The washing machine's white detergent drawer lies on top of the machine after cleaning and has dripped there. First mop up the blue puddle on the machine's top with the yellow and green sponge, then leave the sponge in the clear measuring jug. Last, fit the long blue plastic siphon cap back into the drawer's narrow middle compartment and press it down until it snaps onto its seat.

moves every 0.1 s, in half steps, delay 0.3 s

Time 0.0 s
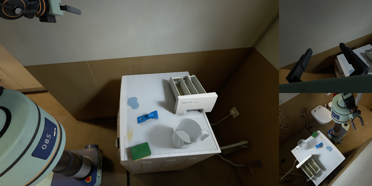C554 R429554391514550586599496486080e419467265

hold
R500502500
R500512500e500512500
R500524500e500526500
R499542498e499542498
R497556500e503554500
R499568498e509562506
R500568500e509562506
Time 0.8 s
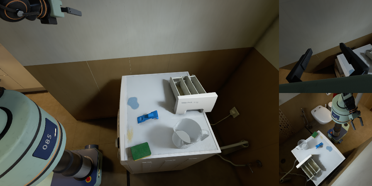C554 R429557391514550586599496486080e419468265

R500564500e506560505
R500558500e501558502
R498558501e500558500
R500558500e498560501
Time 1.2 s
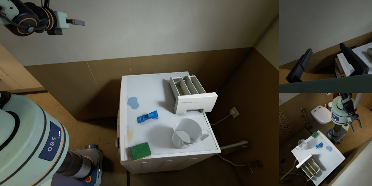C554 R429566391514550586599496486080e420477265

R500560500e500560500
R500560500e500560500
R499560498e500560500
R498558501e497560500
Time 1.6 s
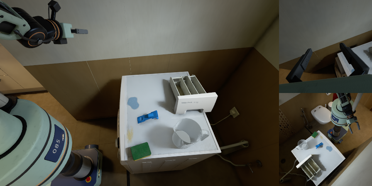C554 R429575391514550586599496486080e421486265

R498558501e497560500
R500558500e497562500
R500560500e500562500
R499562498e500562500
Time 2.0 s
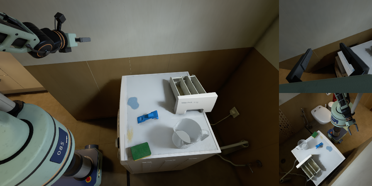C554 R429584391514550586599496486080e421494266

R499560498e499560498
R499552498e492558496
R500538500e488548494
R500524500e491532494
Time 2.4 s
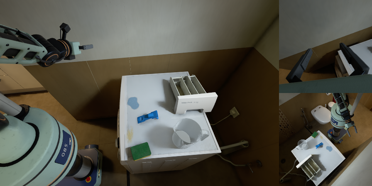C554 R429593391514550586599496486080e420504265

hold
hold
hold
hold
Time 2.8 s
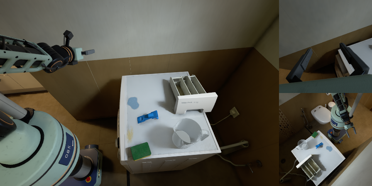C554 R429599391514550586599496486080e419511265

R526516485497508502500
R557532470494516505500
R593552450492524509500
R613564438490530510500
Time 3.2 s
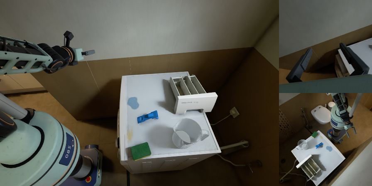C554 R429599391514550586599496486080e419512265

R621570424488534511500
R622574416488536511500
R616574405487536512500
R610574397487536512500e508512481
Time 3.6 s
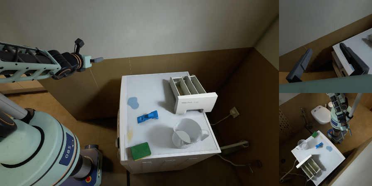C554 R441607384522554582597499475080e421514263

R603574388487536512500e503508480
R594574382486536511500
R589574376486536511500
R582574373487536512500
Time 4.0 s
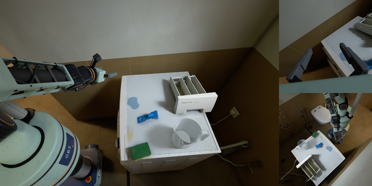C554 R459618371532560573591503458080e424516260

R574576369487536512500
R568576364487536512500
R561578362487538512500
R553578360487538512500
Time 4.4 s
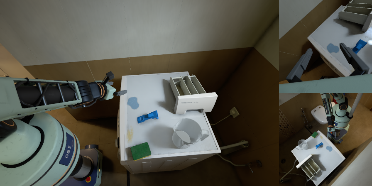C554 R472629352540567562581505442080e424518256

R546580358485540514500e510512490
R540582357485540514500e514512495
R536582355484540512500
R535584356484540512500
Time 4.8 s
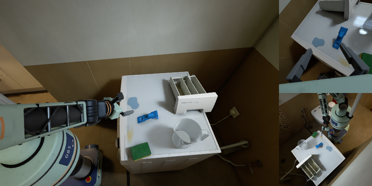C554 R481641332546573550568506427080e426521252

R533586355484542515500
R533586360484542515500
R531576374485538514500
R523564398487532510500
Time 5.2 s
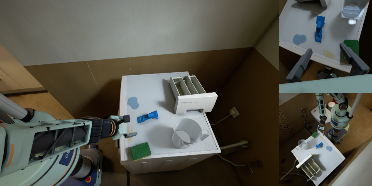C554 R487653310550580534551504414080e428524250

R516542431
R507522462495512504500
R502508483
hold
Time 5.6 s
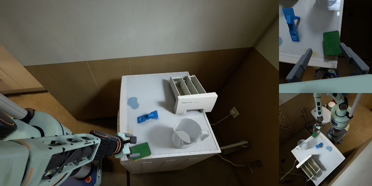C554 R491665292549585519534501406080e433528249

hold
hold
R500500500
hold
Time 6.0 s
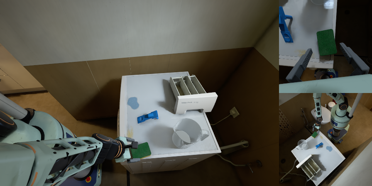C554 R492666289549586516531500405080e435529249

hold
hold
hold
R499522498
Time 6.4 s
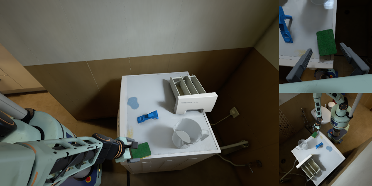C554 R492666289549586516531500405080e435529249

R499542496
R505562496
R510566500e549562486
R514564502e548560494
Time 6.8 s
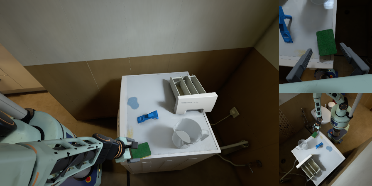C554 R492668289549586516531500405080e435530249

R515558504e543554498
R512540503e530540497
R507522502e516524498
Re507510500
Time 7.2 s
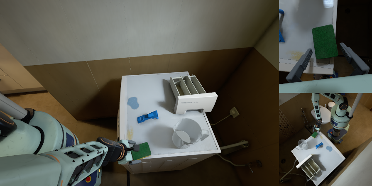C554 R493677288549586516531500405080e442539246

R500502500500502500468
R500500500
hold
hold
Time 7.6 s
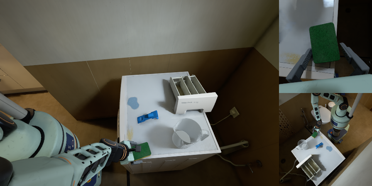C554 R494681289549586516531500405080e445543246

hold
hold
hold
R500500500500500500497
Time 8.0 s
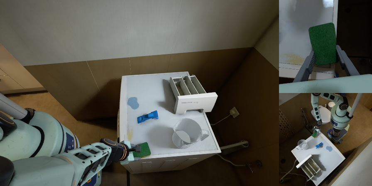C554 R494681289549586516530500405050e445544246

hold
hold
hold
hold
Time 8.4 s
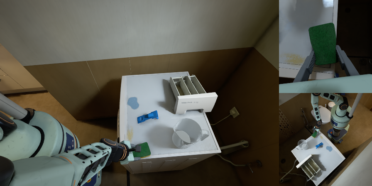C554 R494681289549586516530500405050e445544246

hold
hold
R498468504
R496440515500498500500
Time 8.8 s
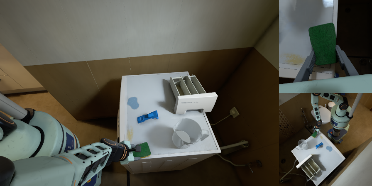C554 R495682289549586516530500405049e445544246

R490426547499494498500
R482432586500490500500
R476450618500488500500
R472466636500488500500
